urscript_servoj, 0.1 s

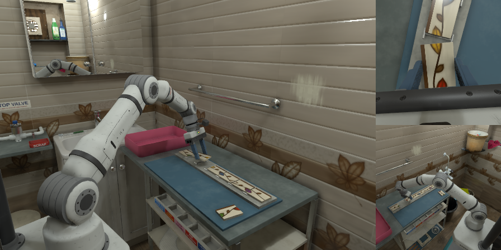R joints -19 50 68 -23 67 111, 710 144 77, 6 -35 -93, -99 -14 -1, 55. Torso joints 481. Camera -126 -623 560, 67 69 -28, 71 -70 -1
servoj([-0.3367, 0.8756, 1.1909, -0.3928, 1.1722, 1.9408])
rq_move(127)
set_torso([0.481])

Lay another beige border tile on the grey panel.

servoj([-0.3128, 0.9375, 1.0974, -0.3653, 1.2508, 2.0608])
rq_move(146)
